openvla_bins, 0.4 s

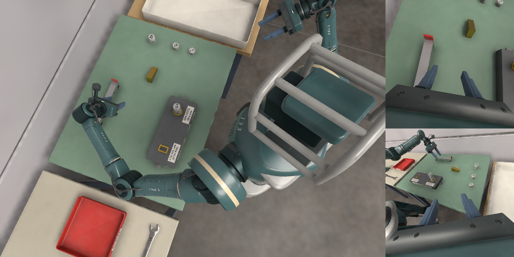R 270 -370 842, -81 30 50, -22 -95 22, 54. L -338 -118 985, 22 -31 92, 93 37 -10, 57. Base. Camera 1027, 0 -23 -97

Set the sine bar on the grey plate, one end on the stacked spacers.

128 128 128 128 128 128 125 77 124 148 118 122 122 131 128 128 128
